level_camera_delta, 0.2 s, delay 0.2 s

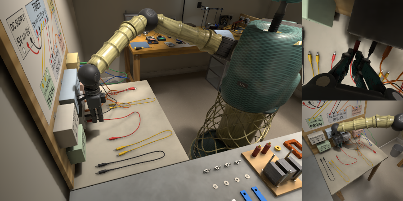R -240 583 621, -1 100 0, -29 0 96, 10. Base. Camera 676, 2 61 80, 100 -3 0

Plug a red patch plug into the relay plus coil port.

R493500497500500501496 B500500500
